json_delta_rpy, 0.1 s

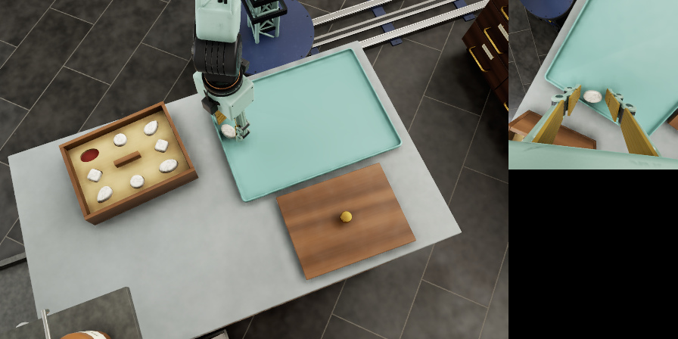R 709 -373 37, 0 0 -100, 90 44 0, 66. Camera 1200 -471 1083, -31 10 -94, 35 94 -2

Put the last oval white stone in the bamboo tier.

{"arm": {"grip": 0.25}}
